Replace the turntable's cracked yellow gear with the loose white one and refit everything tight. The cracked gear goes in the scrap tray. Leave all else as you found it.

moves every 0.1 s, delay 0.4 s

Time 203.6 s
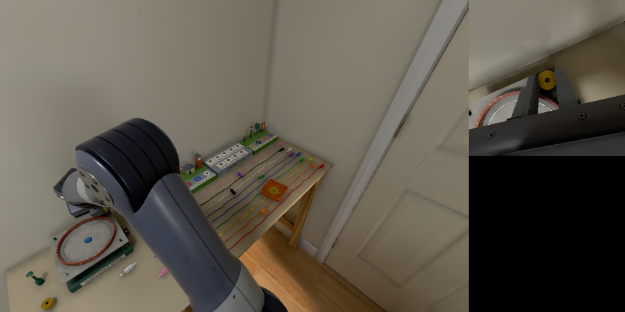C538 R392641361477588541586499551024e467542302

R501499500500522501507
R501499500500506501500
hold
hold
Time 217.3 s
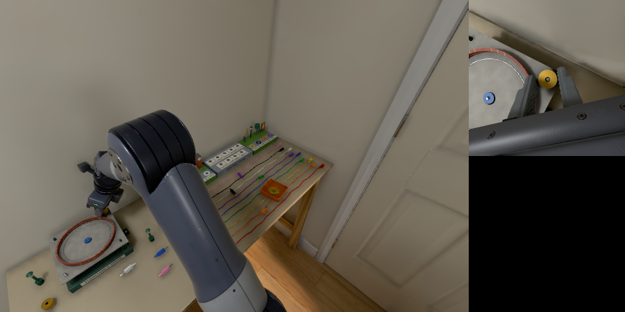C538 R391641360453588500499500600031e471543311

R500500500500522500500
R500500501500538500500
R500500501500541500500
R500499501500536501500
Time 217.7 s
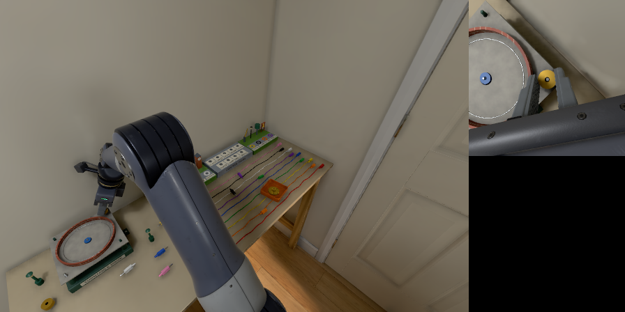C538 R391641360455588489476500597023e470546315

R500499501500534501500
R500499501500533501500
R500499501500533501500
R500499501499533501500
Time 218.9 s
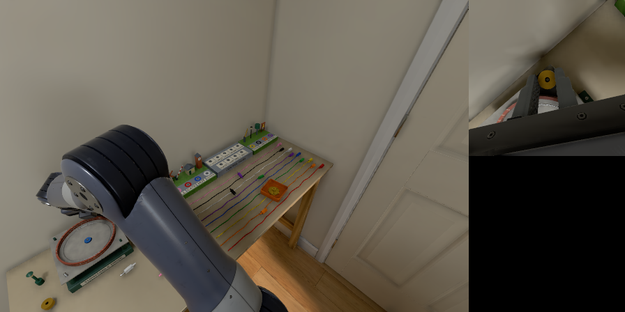C538 R392641361490588546597499523024e462545301

R501499500500499500500
R501498501500482501500
R500497501500460501500
R500496500500451500500
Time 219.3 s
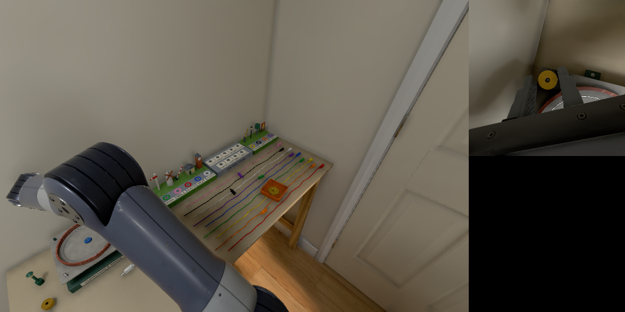C538 R392641361515588545595500470032e453552302

R499497499500451500500
R500497499500456500500
R500497500501462500500
R500498500501465500500
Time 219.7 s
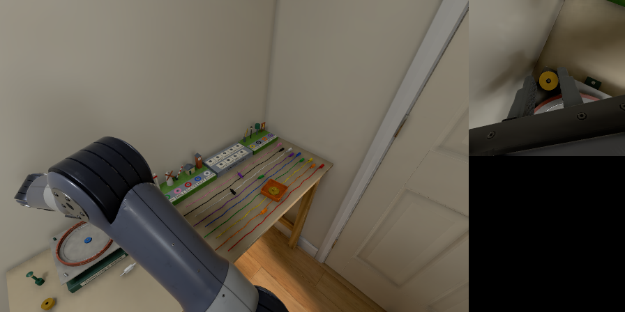C538 R392641361501588547600500498032e458547301

R500500499500466500500
R501500499500466500500
R501501499501466500500
R500501498501466500500
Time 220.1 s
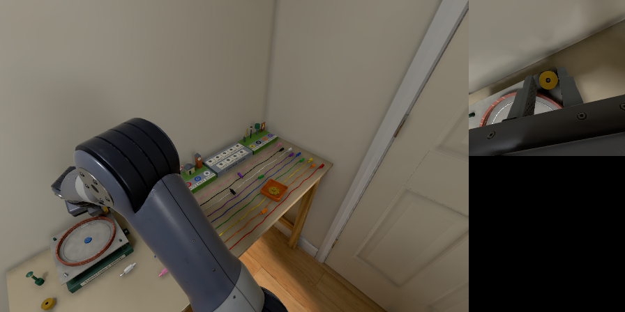C538 R391640361471588537579500561032e468541302

R501501497500462500500
R501501498500457500500
R501501498500462500482
R501501498500478500500
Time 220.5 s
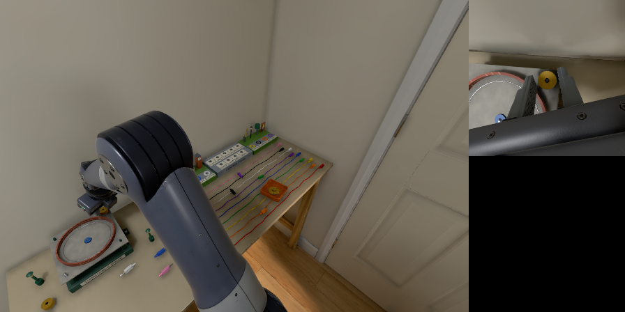C538 R391640360457588519539499592032e471541306

R501500499
hold
R501500499500508500500
R501500500500526500500
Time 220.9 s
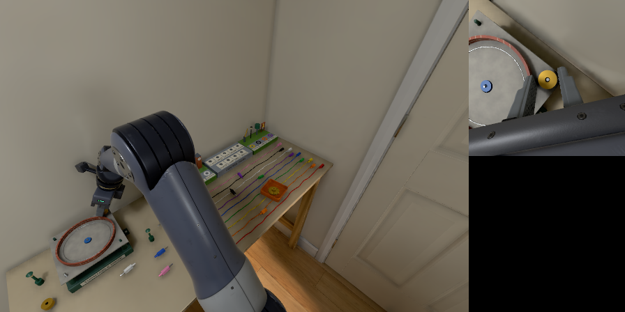C538 R391641359454588491482500598029e470545314

R501500501500539500500
R500499501500540500500
R500499501500536500500
R500499501500534501500
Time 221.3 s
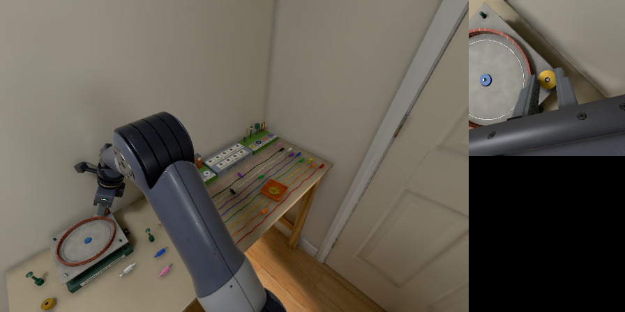C538 R391641360454588491481500598024e470545314

R500499501500534501500
R500499501499533501500
R501499501499533501500
R501499501499536501500
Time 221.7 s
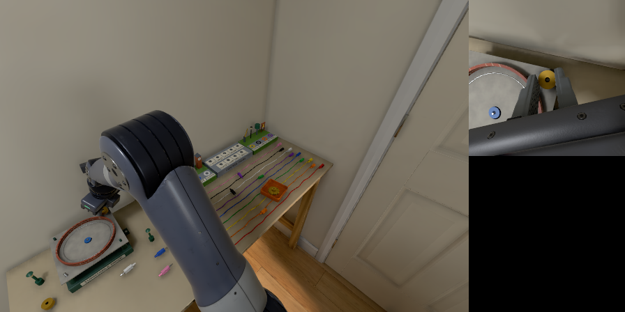C538 R391641360457589518537499593024e471541306

R501500501499541501500
R502500500500546501500
R502500501500551501500
R502500501500553501500
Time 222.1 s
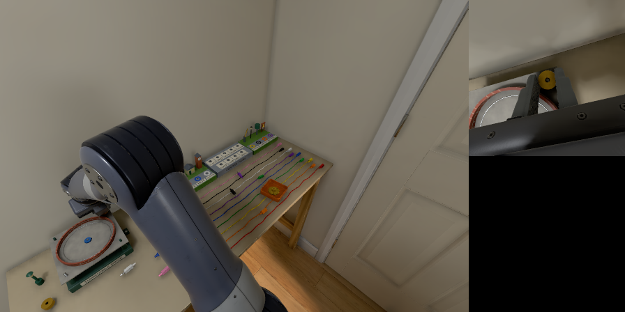C538 R391641361471588537577499563024e468542302

R501504502500534500500
R500504501500513500500
hold
hold
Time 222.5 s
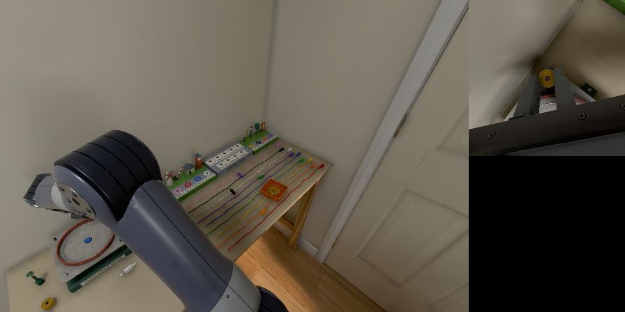C537 R392640361500588547600500500014e458547301

R501500500500500500500
hold
hold
hold
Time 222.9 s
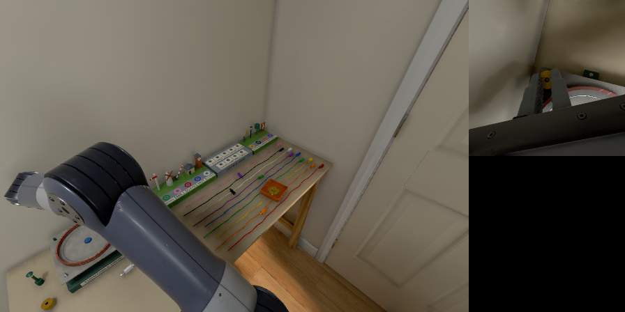C538 R392640361514588545595500470014e453551302

hold
R500500500500500500518
R500500500500497501500
R499502501499481501500
R499502502499465500500
R500501501500458500500
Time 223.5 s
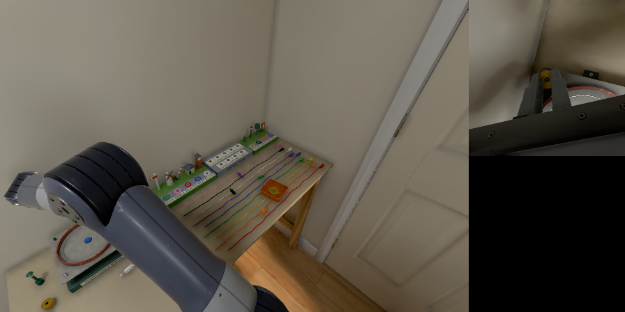C538 R392640361515588545595499470014e453551302

R500501500500459501482
R500500500500475501500
R500499500501492500500
hold
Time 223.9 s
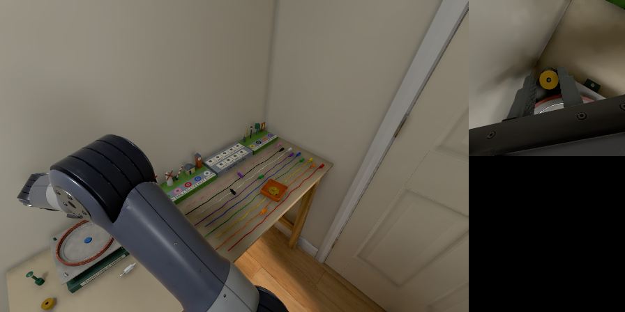C538 R392641361498589546600499505032e457548301

R500499500500503500500
R500499500499519500500
R501500500499535500500
R501500499500543501500
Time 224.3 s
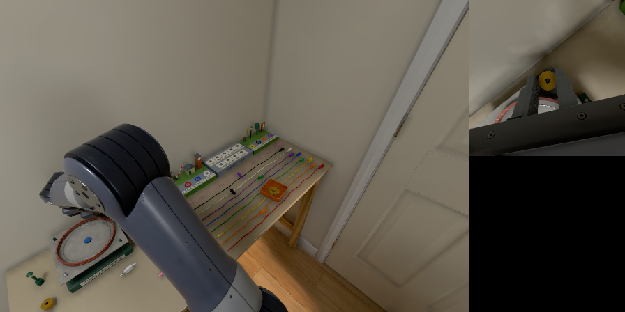C538 R392641361484588544593500536024e463544301

R501500498500541501500
R501500498500526501500
hold
hold
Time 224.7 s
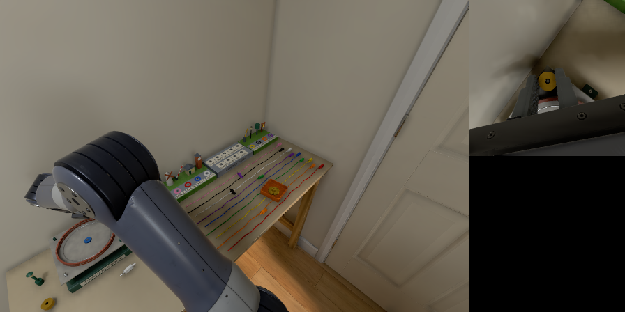C538 R392641361500588547600499501024e459546301

hold
R500499500500501500510
R500499500500501500508
hold
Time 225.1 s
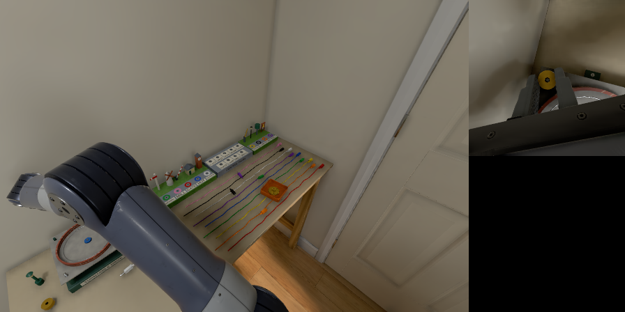C538 R392641361514588545596500471023e453552302

hold
R502494500
R501484499499499501500
R499478491497490501500
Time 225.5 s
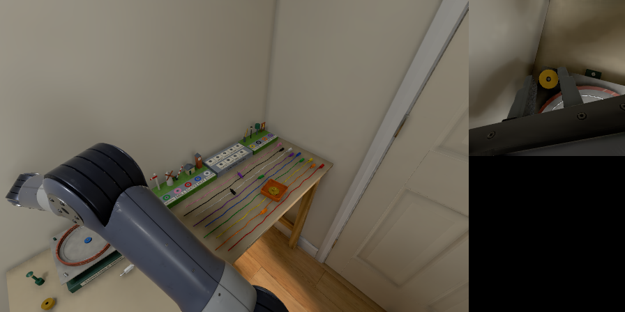C538 R392641361514588545596499471031e452552302

R495480477495478501500
R492486463493468501500
R489490453491461500500
R489494449490459498500
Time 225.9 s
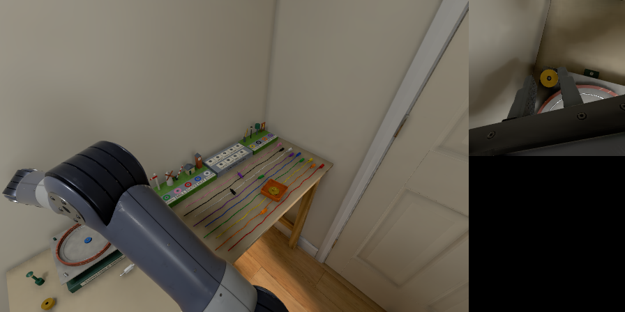C538 R392637360513589544596500473031e454551302

R490498448491458497500
R492501449491458496500
R492504449492459494500
R493508449493459493500
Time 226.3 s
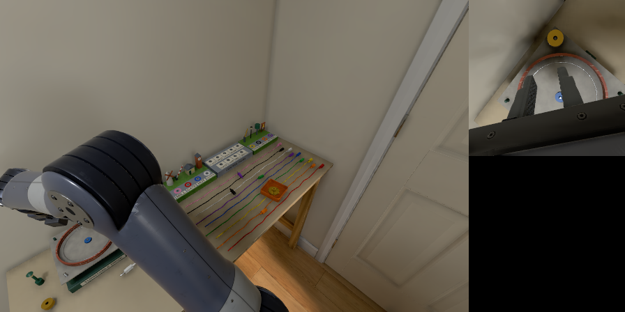C538 R387632343492594534597499523031e462543295

R494513450494458492500
R496519455496459491500
R496527460497459491500
R498531470498461491500
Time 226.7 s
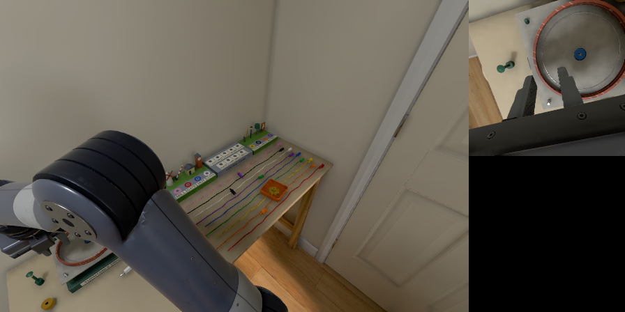C538 R383633321484598514564499577031e466540290

R500531483500467492500
R501522493500478495500
R502511498
R501501500500498500500
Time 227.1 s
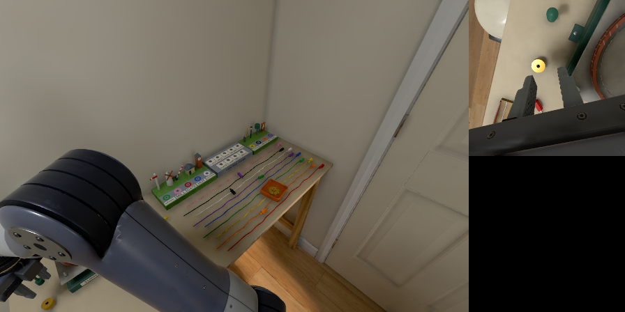C538 R381643302494600501507500600031e459543287

R501499500
hold
R501504500
R500511501
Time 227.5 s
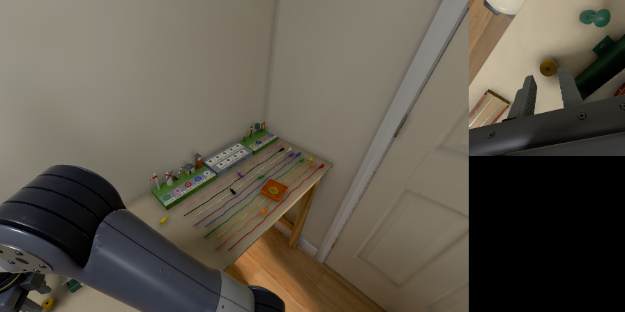C538 R381651298500600500480500598031e452548286

R500515501
R501513501
R501508501
R501503500
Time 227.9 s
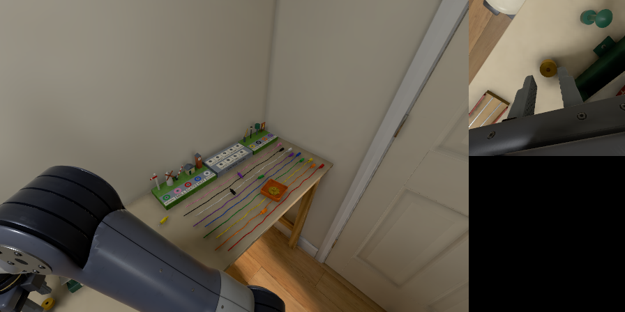C538 R380652298500600500480500598031e451549286

hold
R501499500500500501482
hold
hold
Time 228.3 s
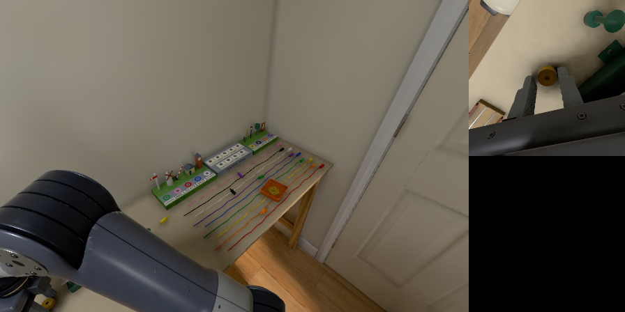C538 R380658299500600500480500598031e449551287

hold
hold
hold
hold
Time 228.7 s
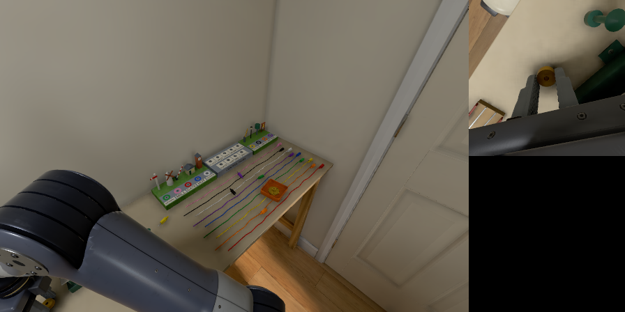C538 R380658299500600500480500598024e449551287

R501485500
R501473500500498500500
R502472501500486500500
R503476502500472500500
R504479504501461500500
R506481507501455500500
R508484509500453500500
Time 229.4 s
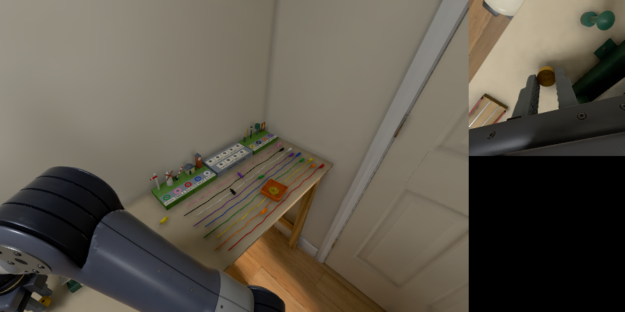C538 R380652299499600500479500598024e451549286

R509485510500453500500
R511487511501453500500
R511488513501452500500
R512491514500452500500
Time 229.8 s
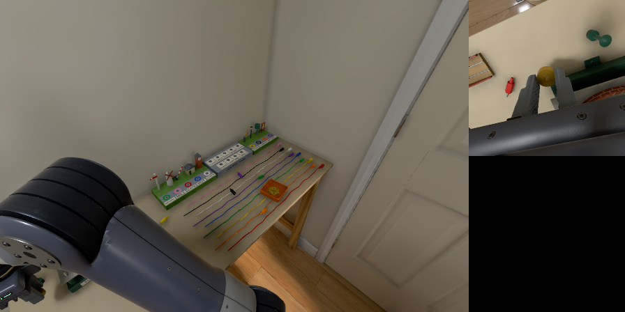C538 R382643301500600500431500572024e456545286

R512493514500452500500
R511499513501453500500
R510503512501457500500
R506503507500474500500
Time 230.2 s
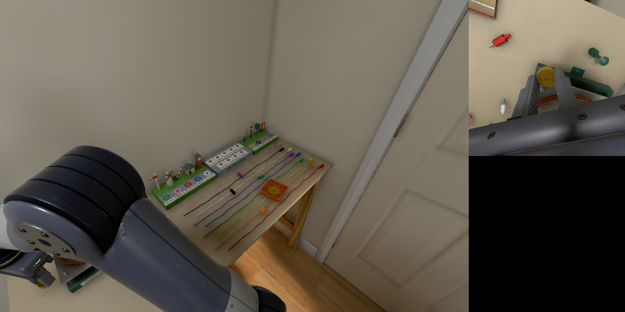C538 R386637305500600500400500509024e460542288

R503500502500491501500
hold
R501499500500500500500
hold
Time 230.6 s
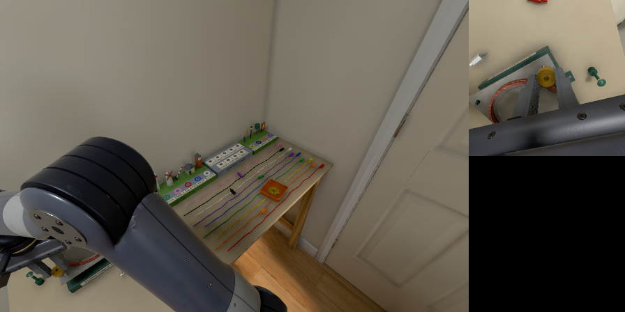C538 R390637311501600500418501442024e463541290

hold
R500501499
R500504499
R500505500
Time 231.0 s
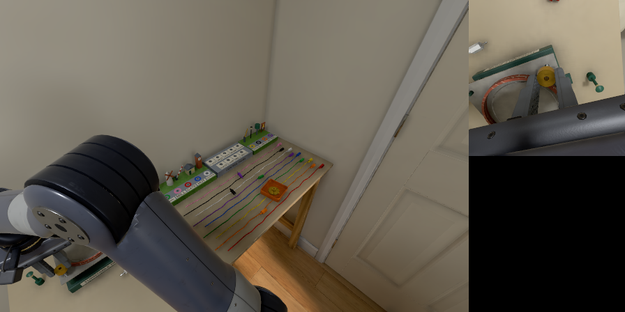C538 R391637311500600500423500436024e464541290

R501504500
R501503500
R501504500
R501506500
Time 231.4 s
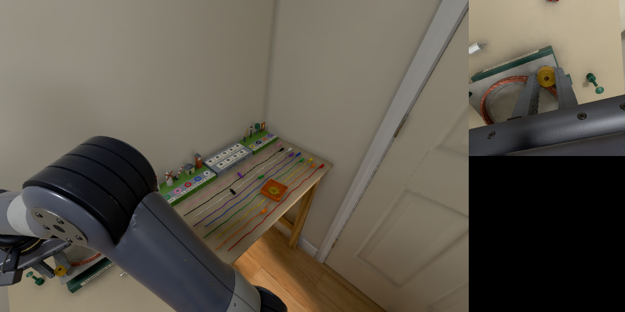C538 R390638311500600500423500436024e463541290

R501506500
R501504500
hold
hold
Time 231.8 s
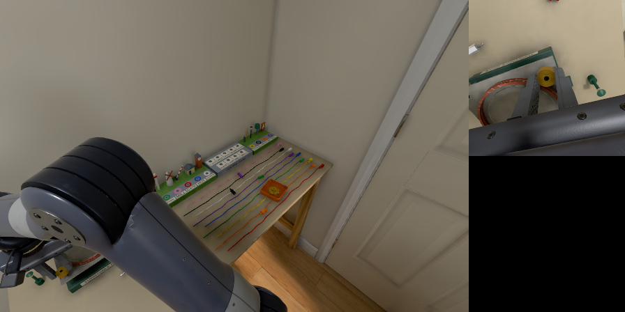C538 R390640311500600500423500436024e462542290

R501500500499524500500
R502500501499549500500
R501500501499558500500
R501499500500558500500
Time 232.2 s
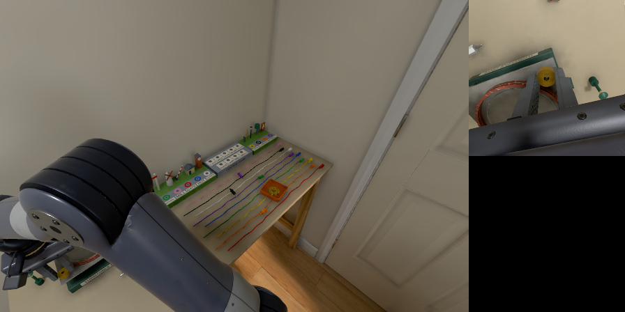C538 R390642311500600500423501436024e461542290

R501499500500559500500
R500499500500558500500
R500499500500558500500
R500499500499559500500
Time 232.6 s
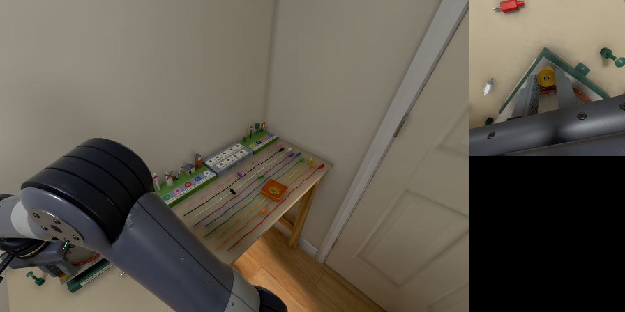C538 R391642311501600500400501499024e461542290

R499499500499557500500
R499499501500559500500
R499499501500558501500
R499499501500558501500
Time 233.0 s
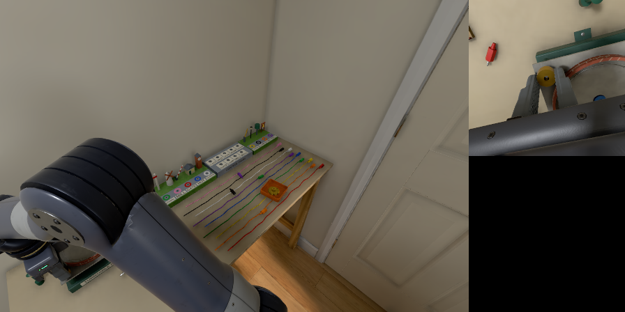C538 R391642311501600500436500577024e462542290

R499499502500558501500
R499499502500559501500
R499499502500559500500
R499499502500557500500
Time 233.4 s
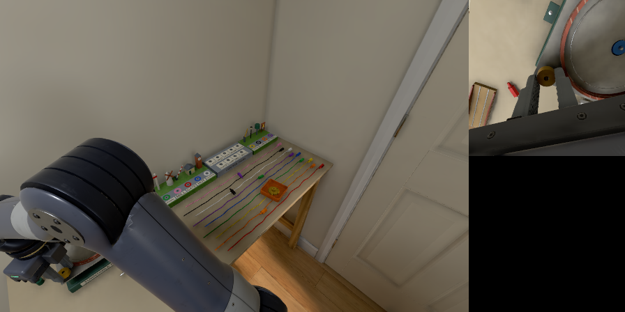C538 R391642311501600500519500598024e462542290

R499499502500558501500
R499499503500558501500
R500499503500558500500
R500499503500558500500
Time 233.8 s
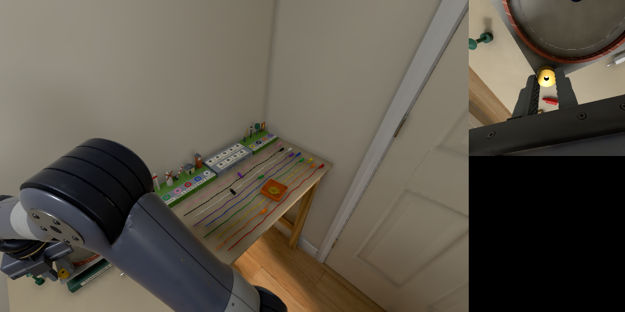C538 R391642311501600499589499546024e461542290

R500499503501558500500
R500499502501558500500
R501499502500559500500
R501499502500555500500
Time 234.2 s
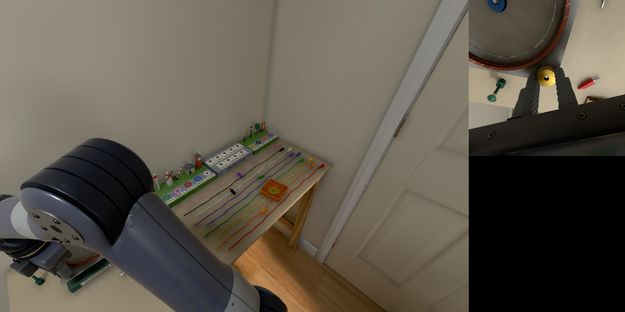C538 R391642311500600499592499461024e461542291

R501499502500534499500
R501499501500512499500
hold
hold
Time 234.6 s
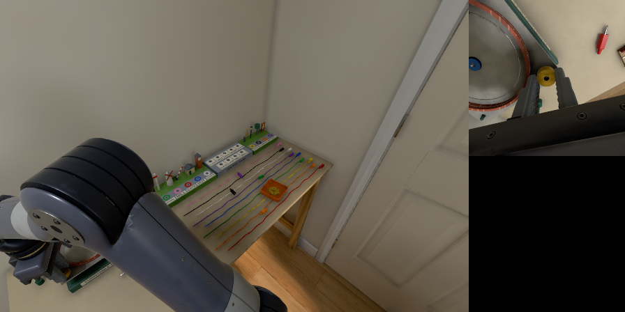C538 R390642311500600500529500404024e462542290

R501499501500500500510
R501499501500495500507
R501499500500475500500
R501498500500453501500
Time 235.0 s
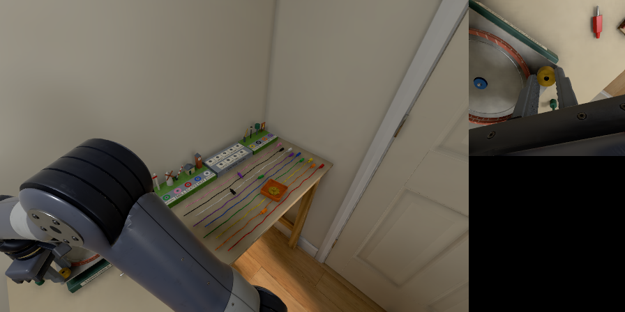C538 R390642311500600500509500400024e461542290

R501498501500444501500
R502498501501442500500
R502499500501442500500
R501499500500441500500
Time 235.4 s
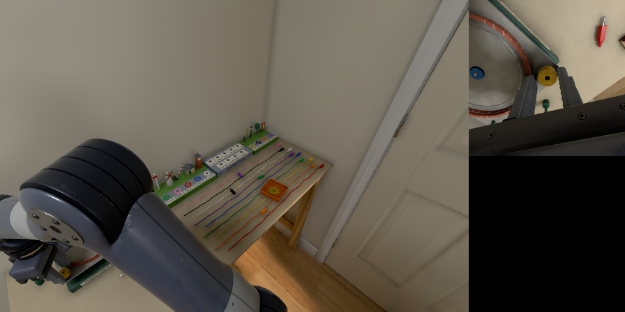C538 R390642311500600500535500406031e461542290

R501499500500441500500
R501500500500442501500
R501499500500441501500
R501499501500442500500
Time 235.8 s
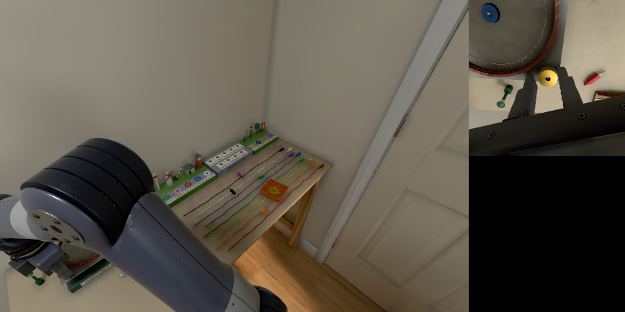C538 R391641311500600500595500467031e462542290

R501499500501442500500
R502500500501441500500
R502499500500442500500
R501499500500442500500
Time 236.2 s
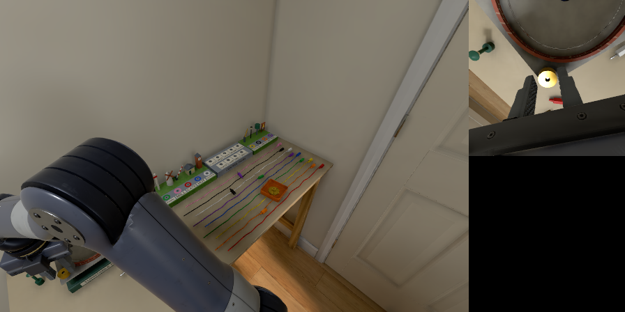C538 R390641311500600500585500553031e462542290

R501499500500441501500
R501500500500442501500
R501499501501441500500
R501499501501441500500
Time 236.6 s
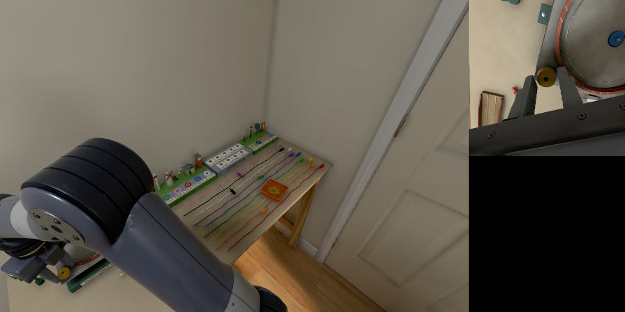C538 R391641311500600500512500599031e462542290

R501500500500442501500
R501500500500442501500
R501500500501442500500
R501500500501446500483
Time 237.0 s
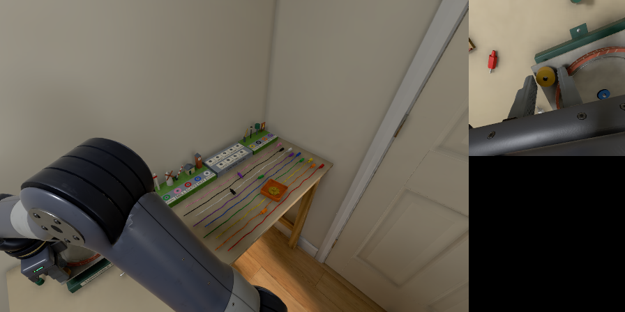C538 R391641311500600500430500571031e462542290

R501500500500466500500
hold
hold
R501499501500504501500
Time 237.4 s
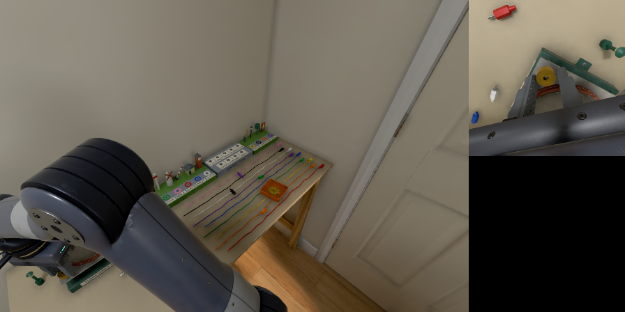C538 R391642311500600500400500492031e462542290

R501499501500524500500
R501499500500547500500
R501499500500557500500
R500499500499559500500
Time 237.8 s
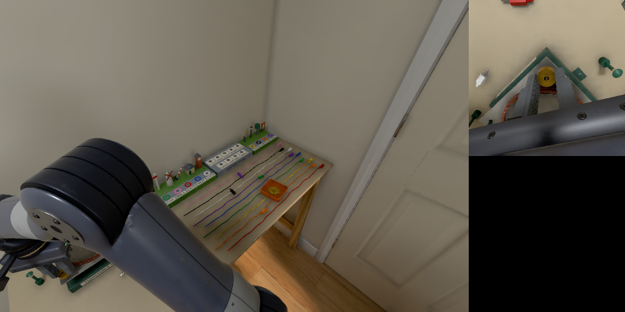C538 R391642311500600500404500473024e461542290

R500499500499558500500
R500499500500559500500
R499499500500558500500
R499499500499558500500
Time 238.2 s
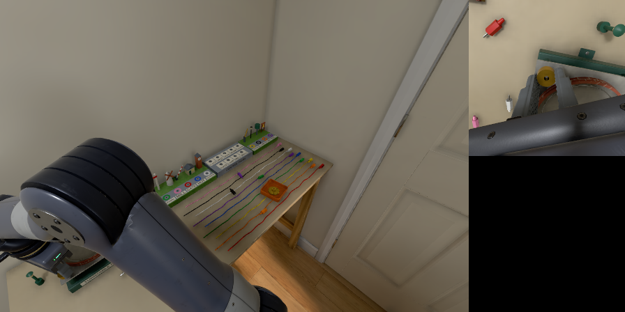C538 R391642311500600500409500541024e462542290

R499499501499559501500
R499499501499559501500
R499499501500559500500
R499499501500559500500
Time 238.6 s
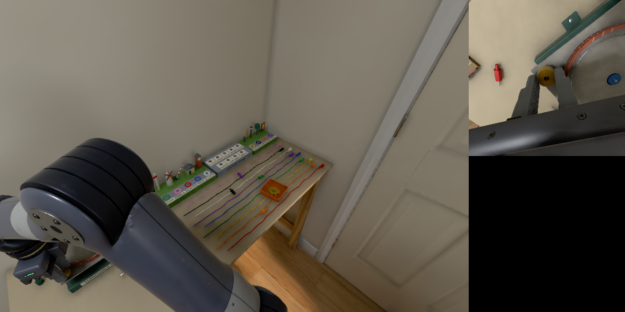C538 R391642311501600500473500596024e461542290

R499499501500559501500
R499499502500558501500
R499499502500559501500
R499499502500559501500
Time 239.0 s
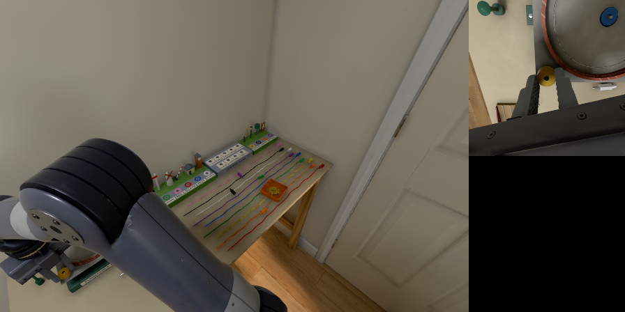C538 R391642311501600500559500581024e461542290

R499499502500558500500
R499499502500558500500
R500499501500559500500
R500499501500558500500
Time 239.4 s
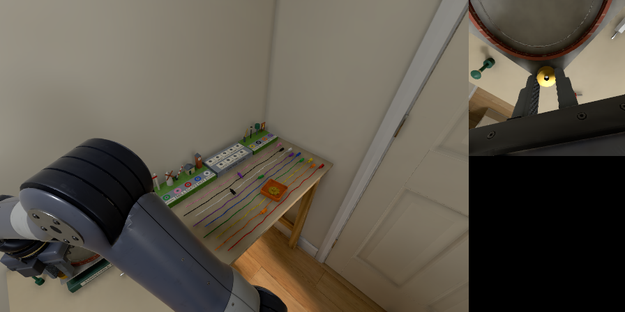C538 R391642311501600499600499505024e461542290

R500499501500559500500
R500499501500555500500
R500499501500534500500
R500499500500512500500
